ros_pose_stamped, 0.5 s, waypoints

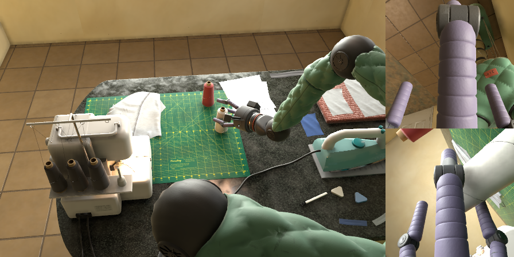R 401 -754 99, 60 -74 -31, -20 24 -95, 68. L 571 -20 426, 0 0 -100, 0 -100 0, 102. Camera 585 143 971, -6 -68 -73, -100 9 0
right_pose: {position: {x: 0.4013, y: -0.7536, z: 0.0992}, orientation: {x: -0.273, y: 0.762, z: -0.554, w: 0.197}}
right_gripper: {position: 0.0679}
left_pose: {position: {x: 0.5712, y: -0.0200, z: 0.4265}, orientation: {x: -1.000, y: 0.000, z: 0.001, w: 0.001}}
left_gripper: {position: 0.1020}

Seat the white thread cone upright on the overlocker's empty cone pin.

right_pose: {position: {x: 0.4029, y: -0.7552, z: 0.1000}, orientation: {x: -0.273, y: 0.762, z: -0.553, w: 0.197}}
right_gripper: {position: 0.0315}
left_pose: {position: {x: 0.5711, y: -0.0199, z: 0.4265}, orientation: {x: -1.000, y: 0.000, z: 0.001, w: 0.001}}
